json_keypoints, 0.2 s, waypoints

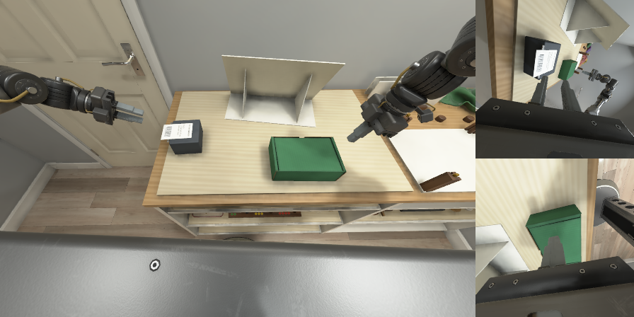R 468 -344 174, -1 24 -97, -100 -3 0, 0. L 537 356 173, 10 -88 -47, 5 -47 88, 27. Base. Head 2 57. Camera 120 3 580, 54 2 -84, 4 -100 0
{"right": {"points": [468.5, -372.9, 290.3, 477.7, -343.5, 173.9, 457.8, -344.1, 173.8]}, "left": {"points": [525.7, 460.9, 229.5, 538.6, 344.6, 193.9, 536.1, 366.8, 152.1]}, "base": [0.0, 0.0, 0.000], "head": [0.036, 1.003]}

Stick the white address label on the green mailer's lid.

{"right": {"points": [468.7, -373.1, 290.1, 477.9, -343.7, 173.7, 457.9, -344.3, 173.7]}, "left": {"points": [524.4, 461.2, 211.8, 537.5, 345.0, 176.1, 535.0, 367.2, 134.3]}, "base": [0.0, 0.0, 0.001]}
